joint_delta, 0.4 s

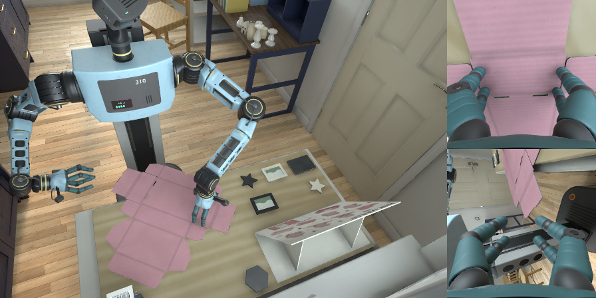R joints -47 36 23 115 -71 92 -105, 203 -231 88, -8 92 -37, 3 -37 -93, 40, tips 19 -28 131, 19 28 131, -19 28 131, -19 -28 131. L joints 69 43 -95 98 -109 73 15, 448 169 27, 0 0 -100, 71 -70 0, 105, tips 19 60 131, 19 -62 130, -19 -62 130, -19 61 131. Torso joints 677. Base. Camera 934 -27 1051, -57 29 -77, 36 93 8

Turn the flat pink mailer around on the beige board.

R502501499498501501501501t500500500i500500500m500500500r500500500 L516350495335535504220497t500500501i500503501m500503501r500497501 B500500500
